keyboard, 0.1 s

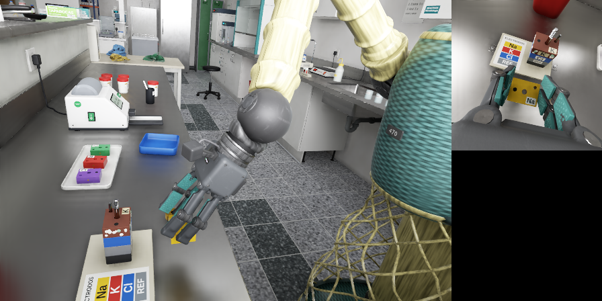R -54 318 390, -56 82 -15, -26 0 97, 53. Camera 413, 4 42 91, 100 -10 0

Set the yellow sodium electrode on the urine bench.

> f17 x8
